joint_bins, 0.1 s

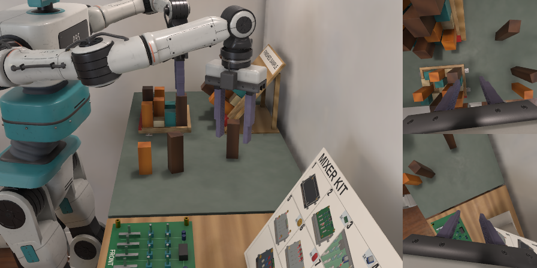R joints 100 24 -85 50 -89 103 -42, 606 -234 229, 0 0 -100, 93 -36 0, 58. L joints 105 55 -95 118 -79 92 78, 396 223 174, 1 0 -100, 27 -96 1, 58. Torso joints 394. Camera 663 -1207 675, -12 90 -42, 99 14 1

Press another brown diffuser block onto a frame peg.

128 128 128 128 128 128 128 116 126 112 128 123 127 126 144 116 128
